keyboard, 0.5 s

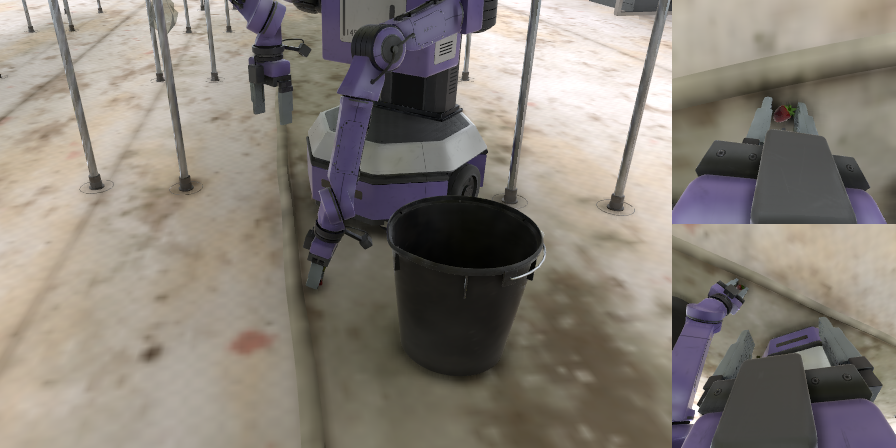R -149 404 1262, 0 100 0, -66 0 75, 94. L -54 757 1118, -25 97 6, 24 0 97, 34. Camera 775, 0 48 88, 100 1 0

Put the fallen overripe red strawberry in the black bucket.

L> a1 x7
